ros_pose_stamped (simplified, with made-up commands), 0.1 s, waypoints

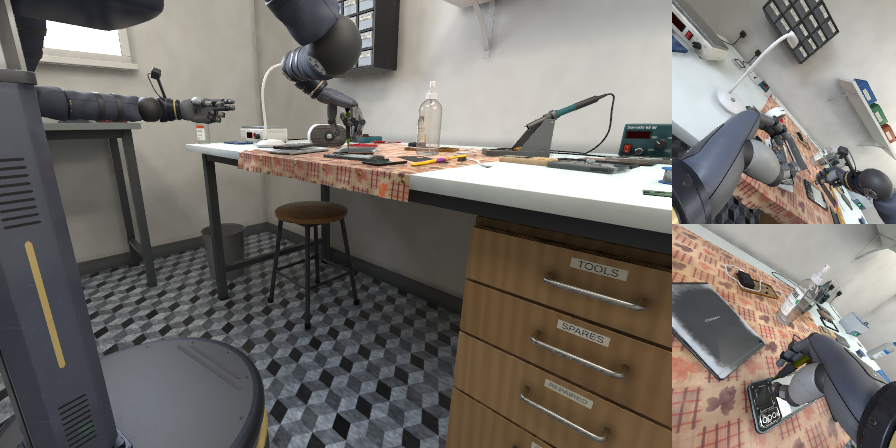R 585 -142 817, 15 -10 -98, 68 -71 18, 23, tips 15 28 125, 23 66 125, 6 66 125, -10 40 66, -21 39 59. L 470 231 905, 29 -96 0, -96 -29 0, 35, tips 15 -22 124, 24 -72 125, 6 -72 125, -10 -40 66, -22 -39 59. Base. Camera -222 -693 856, 77 56 -29, 59 -81 0
right_pose: {position: {x: 0.5846, y: -0.1425, z: 0.8166}, orientation: {x: 0.923, y: 0.374, z: 0.049, w: 0.076}}
right_gripper: {position: 0.0230}
right_thumb: {thumb_x: 0.0145, thumb_y: 0.0278, thumb_z: 0.1247}
right_index: {index_x: 0.0234, index_y: 0.0660, index_z: 0.1251}
right_middle: {middle_x: 0.0060, middle_y: 0.0656, middle_z: 0.1254}
right_ring: {ring_x: -0.0098, ring_y: 0.0403, ring_z: 0.0660}
right_little: {little_x: -0.0215, little_y: 0.0390, little_z: 0.0594}
left_pose: {position: {x: 0.4697, y: 0.2309, z: 0.9050}, orientation: {x: 0.567, y: -0.421, z: 0.570, w: 0.420}}
left_gripper: {position: 0.0349}
left_thumb: {thumb_x: 0.0154, thumb_y: -0.0221, thumb_z: 0.1241}
left_index: {index_x: 0.0236, index_y: -0.0720, index_z: 0.1252}
left_middle: {middle_x: 0.0060, middle_y: -0.0719, middle_z: 0.1253}
left_ring: {ring_x: -0.0097, ring_y: -0.0399, ring_z: 0.0657}
left_little: {little_x: -0.0216, little_y: -0.0385, little_z: 0.0593}
base: {forward: 0.0000, left: 0.0000, turn_left: 0.000}

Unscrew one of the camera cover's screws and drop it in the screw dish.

right_pose: {position: {x: 0.5834, y: -0.1438, z: 0.8065}, orientation: {x: 0.920, y: 0.382, z: 0.045, w: 0.074}}
right_gripper: {position: 0.0043}
right_thumb: {thumb_x: 0.0146, thumb_y: 0.0378, thumb_z: 0.1248}
right_index: {index_x: 0.0235, index_y: 0.0578, index_z: 0.1252}
right_middle: {middle_x: 0.0060, middle_y: 0.0564, middle_z: 0.1255}
right_ring: {ring_x: -0.0099, ring_y: 0.0403, ring_z: 0.0658}
right_little: {little_x: -0.0209, little_y: 0.0382, little_z: 0.0588}
left_pose: {position: {x: 0.4712, y: 0.2304, z: 0.9043}, orientation: {x: 0.568, y: -0.421, z: 0.569, w: 0.420}}
left_gripper: {position: 0.0346}
left_thumb: {thumb_x: 0.0156, thumb_y: -0.0230, thumb_z: 0.1244}
left_index: {index_x: 0.0236, index_y: -0.0715, index_z: 0.1252}
left_middle: {middle_x: 0.0060, middle_y: -0.0720, middle_z: 0.1253}
left_ring: {ring_x: -0.0098, ring_y: -0.0399, ring_z: 0.0657}
left_little: {little_x: -0.0214, little_y: -0.0390, little_z: 0.0587}
base: {forward: 0.0000, left: 0.0000, turn_left: 0.001}
